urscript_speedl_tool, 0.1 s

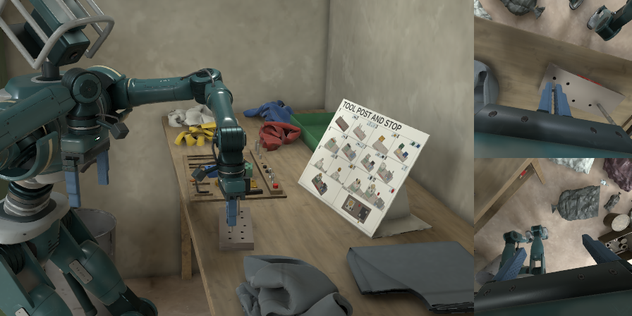R -290 460 1147, 0 100 0, -25 0 -97, 110. L -11 645 1408, 1 100 0, -20 0 98, 7. Base. Camera 1519, 0 32 95, 100 0 0

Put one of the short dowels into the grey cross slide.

speedl(in_tool([0.000, 0.000, 0.000, 0.00, 0.00, 0.00]), a=5) # right
rq_move(0) # right
speedl(in_tool([0.002, -0.005, 0.003, 0.00, 0.00, 0.00]), a=5) # left
rq_move(255) # left
set_base([0.000, 0.000, 0.00])
